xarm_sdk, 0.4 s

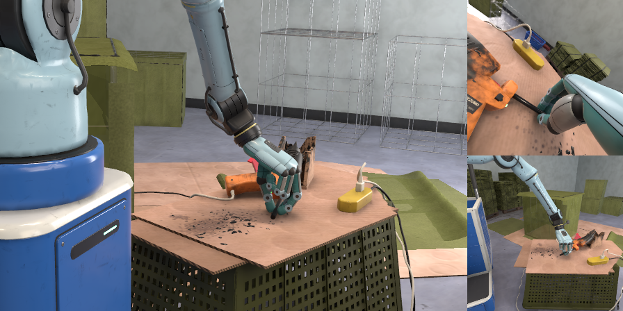R 360 784 389, -1 0 -100, 100 7 -1, 4, tips 18 45 147, 27 67 149, 9 67 148, -11 48 71, -25 48 64. Camera 740 -662 869, -31 92 -24, 94 33 4
arm.set_servo_cartesian([359.5, 783.9, 389.0, -179.7, -0.1, 94.0])
arm.set_gripper_position(33)
arm.move_thumb(17.6, 44.7, 147.4)
arm.move_index(27.2, 66.6, 149.1)
arm.move_middle(9.0, 67.3, 148.4)
arm.move_ring(-11.3, 48.2, 70.6)
arm.move_little(-25.1, 47.6, 63.5)

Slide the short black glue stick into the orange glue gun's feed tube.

arm.set_servo_cartesian([357.6, 782.6, 391.8, -179.8, -4.2, 93.5])
arm.set_gripper_position(0)
arm.move_thumb(22.6, 80.4, 129.8)
arm.move_index(24.0, 47.6, 141.0)
arm.move_middle(6.2, 50.9, 139.8)
arm.move_ring(-12.3, 49.7, 66.7)
arm.move_little(-25.1, 48.6, 60.8)
